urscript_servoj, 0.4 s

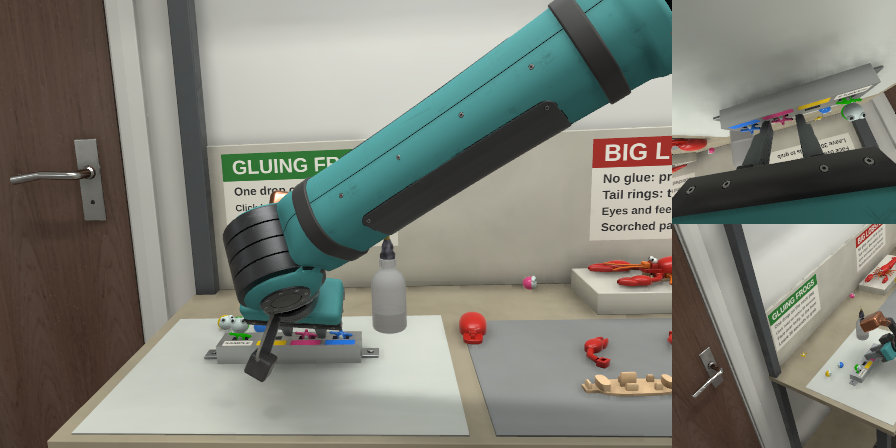R joints -53 -6 128 -62 57 112, 509 321 843, 74 -25 -62, 37 93 7, 33. Camera -199 451 1122, 95 -24 -20, -25 -97 -5
servoj([-0.9268, -0.1091, 2.2394, -1.0836, 1.0024, 1.9614])
rq_move(179)

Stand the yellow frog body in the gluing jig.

servoj([-0.9220, -0.1363, 2.2270, -1.0308, 0.9733, 1.8633])
